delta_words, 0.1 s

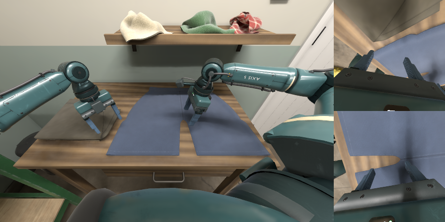R 96 375 380, -24 97 0, -10 -3 99, 84. L -231 368 326, 21 97 -9, 72 -9 69, 83. Base. Head -27 43. Camera 1214, 0 68 73, 100 0 0

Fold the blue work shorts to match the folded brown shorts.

R left 10 down 3 away 11 tipaway 1 cw 8 tipleft 4 L right 1 down 3 near 5 tipnear 1 ccw 5 tipright 2 close 3 B500500500
